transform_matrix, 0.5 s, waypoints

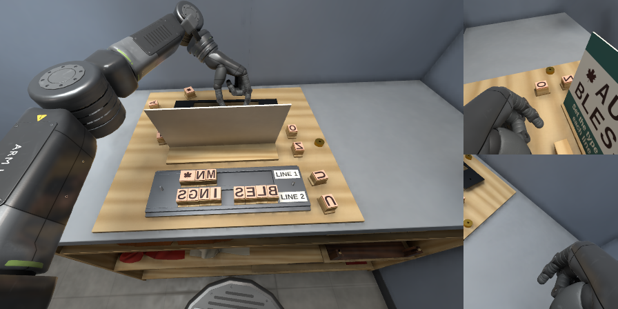R 388 -403 1106, 0 0 -100, 99 17 0, 25, tips 15 19 124, 15 75 125, 7 43 74, -10 40 66, -22 39 59. L 577 57 961, -50 -12 -86, -23 97 0, 28, tips 15 -17 124, 15 -77 125, 6 -43 74, -10 -40 66, -21 -39 59. Base. Head 7 42. Camera 148 7 1273, 63 9 -77, 12 -99 -2
right matrix: -0.170 0.985 0.003 0.388 0.985 0.170 0.001 -0.403 0.000 0.004 -1.000 1.106; gripper: 0.025; thumb: 0.015 0.019 0.124; index: 0.015 0.075 0.125; middle: 0.007 0.043 0.074; ring: -0.010 0.040 0.066; little: -0.022 0.039 0.059
left matrix: -0.836 -0.226 -0.500 0.577 -0.194 0.974 -0.116 0.057 0.513 0.000 -0.858 0.961; gripper: 0.028; thumb: 0.015 -0.017 0.124; index: 0.015 -0.077 0.125; middle: 0.006 -0.043 0.074; ring: -0.010 -0.040 0.066; little: -0.021 -0.039 0.059
base: 0.000 0.000 0.000
head: 0.120 0.739

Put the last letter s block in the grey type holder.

right matrix: -0.170 0.985 0.005 0.388 0.985 0.170 0.002 -0.402 0.001 0.005 -1.000 1.106; thumb: 0.015 0.018 0.124; index: 0.015 0.074 0.125; little: -0.021 0.039 0.059
left matrix: -0.835 -0.222 -0.503 0.576 -0.189 0.975 -0.116 0.058 0.517 -0.001 -0.856 0.924; index: 0.014 -0.077 0.125
